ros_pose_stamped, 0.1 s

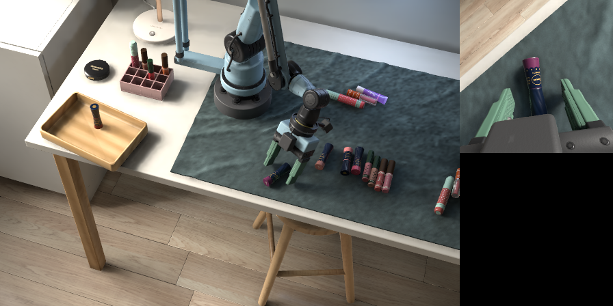R 219 167 22, 40 -23 -89, -50 -87 0, 68. Camera 1187 326 1327, -59 -18 -79, -31 95 1
pose: {position: {x: 0.2187, y: 0.1666, z: 0.0224}, orientation: {x: 0.938, y: -0.253, z: 0.229, w: 0.059}}
gripper: {position: 0.0678}

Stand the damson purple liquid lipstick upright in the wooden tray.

pose: {position: {x: 0.2190, y: 0.1663, z: 0.0221}, orientation: {x: 0.939, y: -0.253, z: 0.225, w: 0.058}}
gripper: {position: 0.0649}
